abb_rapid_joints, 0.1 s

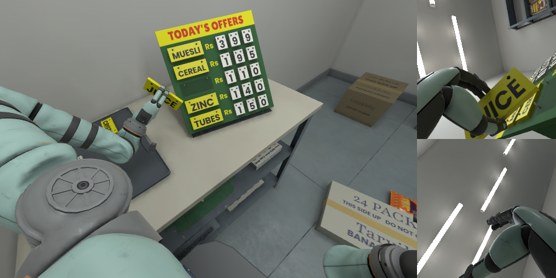R joints 10 11 -36 131 -134 -68 -128, 289 -112 315, 15 44 89, 5 -90 44, 81, tips 13 -10 103, 18 89 104, 3 90 105. L joints 72 120 -124 131 60 106 -98, 376 473 192, 91 42 -1, -28 59 -75, 43, tips 13 -12 104, 18 -67 105, 3 -67 105. Torso joints 213. Base. Head 39 42. Camera 139 54 482, 46 47 -75, 62 -78 -10
T_ROB_R: MoveAbsJ [10.3,11.1,-35.6,131.5,-133.9,-68.0,-128.0], vmax, fine, tool0;
T_ROB_R: g_MoveTo 80.6;
T_ROB_R: Set_thumb [12.6,-10.4,103.3];
T_ROB_R: Set_index [17.8,89.1,104.3];
T_ROB_R: Set_middle [3.4,89.7,105.3];
T_ROB_L: MoveAbsJ [72.3,119.8,-124.2,131.4,59.6,106.1,-97.6], vmax, fine, tool0;
T_ROB_L: g_MoveTo 42.7;
T_ROB_L: Set_thumb [12.7,-11.6,104.3];
T_ROB_L: Set_index [17.9,-66.6,105.2];
T_ROB_L: Set_middle [3.5,-67.2,104.9];
Set_torso [212.8];
Set_base [0.0,0.0,0.0];
Set_head [39.0,42.0];

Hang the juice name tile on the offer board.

T_ROB_R: Set_thumb [12.6,-10.3,103.3];
T_ROB_R: Set_index [17.8,89.0,104.3];
T_ROB_R: Set_middle [3.4,89.6,105.3];
T_ROB_L: MoveAbsJ [77.4,113.4,-120.8,137.8,75.9,112.1,-106.6], vmax, fine, tool0;
T_ROB_L: g_MoveTo 28.0;
T_ROB_L: Set_thumb [13.9,-31.4,100.5];
T_ROB_L: Set_index [17.1,-53.2,102.6];
T_ROB_L: Set_middle [3.6,-59.9,103.4];
